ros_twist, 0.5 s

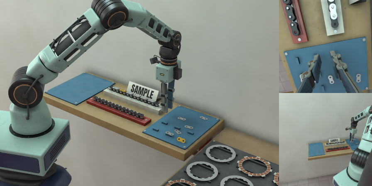R 417 -379 951, 0 1 -100, 95 -31 -1, 26. Base. Camera -1154 -693 1846, 85 23 -47, 26 -97 0

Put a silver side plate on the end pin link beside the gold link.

twist: {linear: {x: 0.029, y: -0.100, z: -0.024}, angular: {x: 0.00, y: 0.00, z: 0.07}}
gripper: {position: 0.026}
cmd_vel: {linear: {x: 0.000, y: 0.000}, angular: {z: 0.000}}
